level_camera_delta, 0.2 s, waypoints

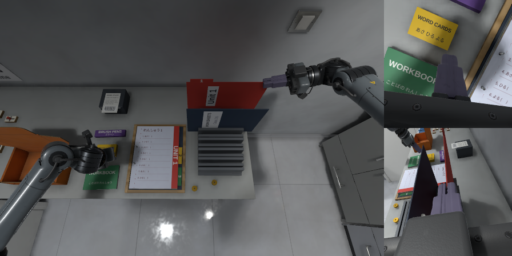R 264 520 408, -97 26 1, 0 -1 100, 1. L -353 739 211, -16 92 35, 96 7 26, 0. Base. Head 0 66. Camera 844, 0 91 41, 100 0 0

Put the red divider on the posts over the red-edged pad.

R500462500500500500499 L500500500500500500501 B500500500
